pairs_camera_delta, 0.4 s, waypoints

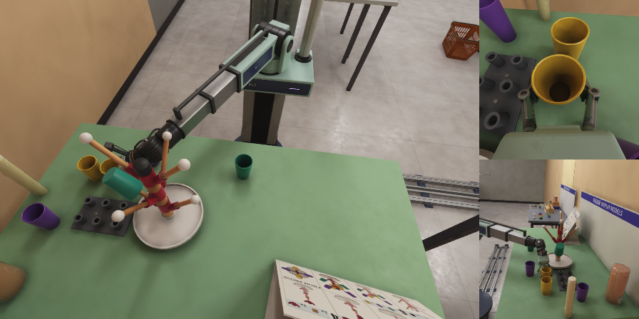R -468 46 875, -83 34 44, -4 -82 57, 61. Base. Camera 815, 2 -58 -82

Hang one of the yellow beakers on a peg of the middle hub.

position x=+36 y=-102 z=-97 rotation rx=-23.9 ry=-4.4 rz=+6.7 grip=-3
